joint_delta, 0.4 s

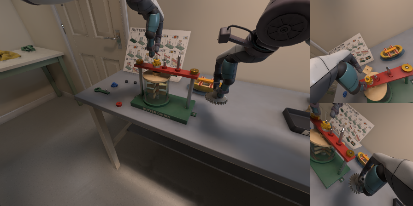R joints 138 38 -83 118 72 -80 62, 696 8 146, 0 0 -100, 94 34 0, 12, tips 22 35 153, 24 79 155, 9 56 78. L joints -6 120 67 118 84 -79 67, 697 262 249, 2 -1 -100, -98 -18 -2, 21, tips 21 -30 153, 23 -87 155, 8 -55 91. Torso joints 261. Base. Camera 261 38 372, 71 36 -61, 45 -89 0

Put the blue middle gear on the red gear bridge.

R500501500500500500500488t501517495i502482495m500500500 L493403488455493527333499t500500500i500500500m500501502 B500500500
